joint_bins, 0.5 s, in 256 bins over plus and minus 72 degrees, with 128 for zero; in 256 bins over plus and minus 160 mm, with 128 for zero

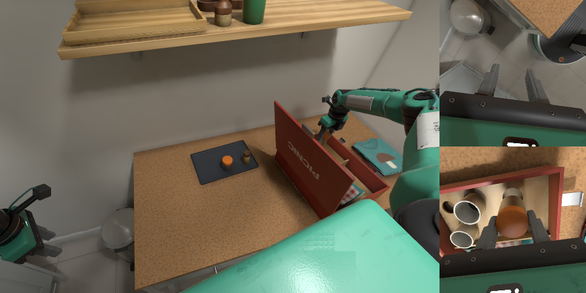R joints 74 64 -113 45 114 -59 -24, 541 -752 141, 0 0 -100, -1 -100 0, 47. L joints 54 67 -68 126 74 -82 -13, 444 287 274, 4 -11 -99, -94 -35 0, 44. Torso joints 832. Base. Head -24 48. Camera 125 -34 821, 61 -27 -75, -41 -91 0

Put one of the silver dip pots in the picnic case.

120 122 127 118 137 132 121 87 128 128 128 128 128 128 128 101 128 128 128 128 128 128
